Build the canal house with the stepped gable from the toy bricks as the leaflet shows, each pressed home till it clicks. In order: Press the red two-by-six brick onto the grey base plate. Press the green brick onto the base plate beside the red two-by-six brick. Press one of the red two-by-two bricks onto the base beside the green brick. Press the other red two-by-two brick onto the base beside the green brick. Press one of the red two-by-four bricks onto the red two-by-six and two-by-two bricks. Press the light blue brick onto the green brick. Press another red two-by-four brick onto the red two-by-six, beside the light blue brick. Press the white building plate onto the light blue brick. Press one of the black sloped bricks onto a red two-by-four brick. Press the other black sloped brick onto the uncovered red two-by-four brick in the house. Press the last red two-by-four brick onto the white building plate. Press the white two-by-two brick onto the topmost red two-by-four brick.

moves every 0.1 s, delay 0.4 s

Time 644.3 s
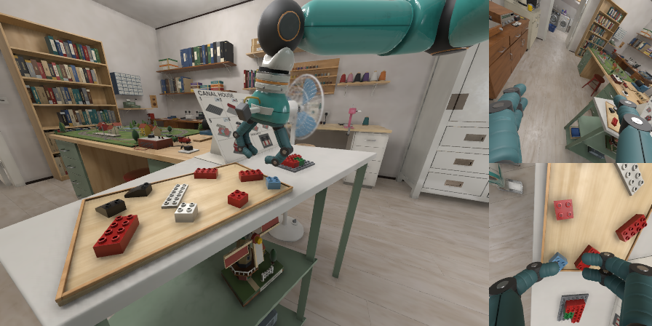C519 R504527335494599513420487559029t500476629i512523630m488523631e579472336 L415453162433537564553464576126t500575645i512426647m488426647e424498110 E455519

hold
hold
hold
R500507501499500499500
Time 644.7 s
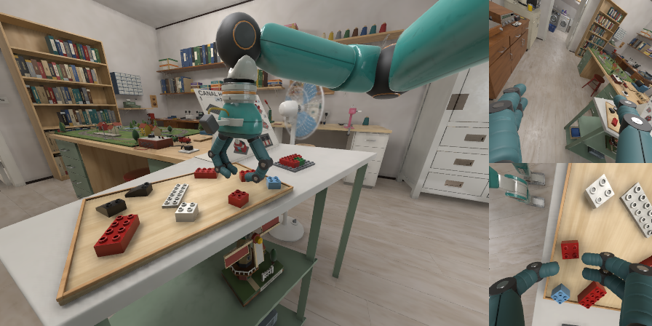C519 R496534325500600500417500556029t500476629i512523630m488523631e569483339 L415453162433537564553464576126t500575645i512426647m488426647e424498110 E455519

R500513501
R500514501
R500511501
R500507500
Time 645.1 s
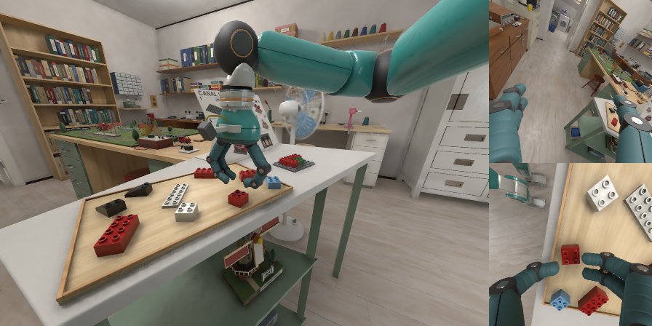C519 R496536325501600500417501556029t500476629i512523630m488523631e568484339 L415453162433537564553463576126t500575645i512426647m488426647e424498110 E455519

R500504500
R500502500
hold
Rt500503500i500496500m500496500
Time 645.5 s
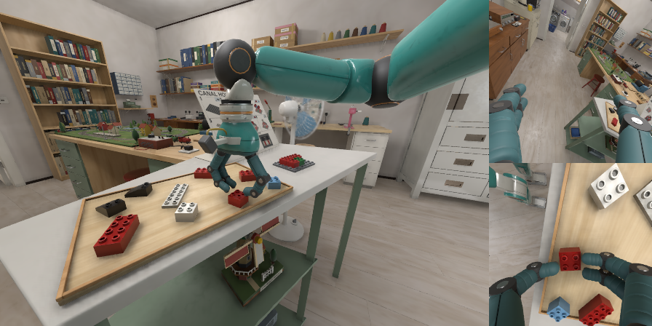C519 R496541325501600500417501556029t500476629i512523630m488523631e569486338 L415453162433537564553463576126t500575645i512426647m488426647e424498110 E455519

Rt500511500i500489500m500488500
hold
Rt500501499i500498499m500499499
Rt500504496i500497497m500497497
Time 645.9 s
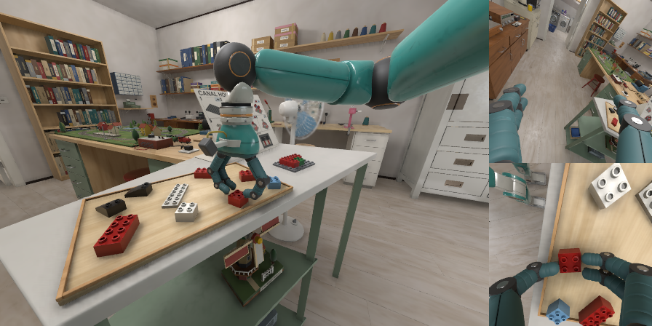C519 R496541325501600500417501556028t500477629i512522630m488522631e569486338 L415453162433537564553463576126t500575645i512426647m488426647e424498110 E455519

Rt500508493i500494495m500494495
hold
Rt500510495i500492497m500492497
Rm500491496
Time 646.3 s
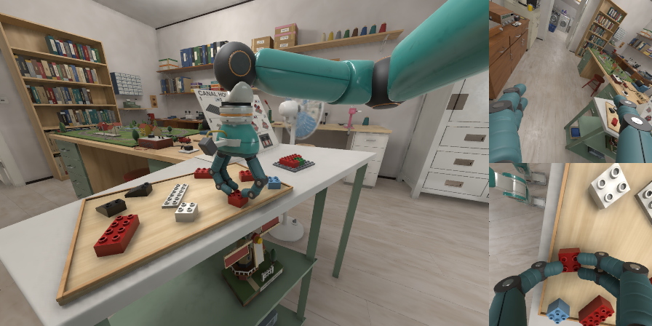C519 R496541325501600500417501556019t500481630i512517630m488517631e569486338 L415453162433537564553464576126t500575645i512426647m488426647e424498110 E455519

hold
hold
R501485501
R504471504501500500500
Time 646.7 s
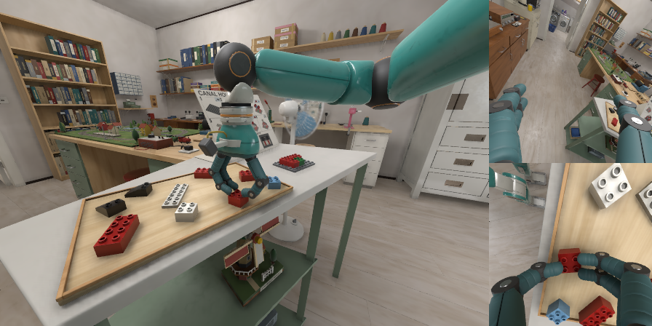C519 R496541325501600500417501556018t500482629i512517630m488517630e569486338 L415453162433537564553463576126t500575645i512426647m488426647e424498110 E455519

R513468515505502503500
R525473527508503506500
R533480535513504508500
R535486538517505508500
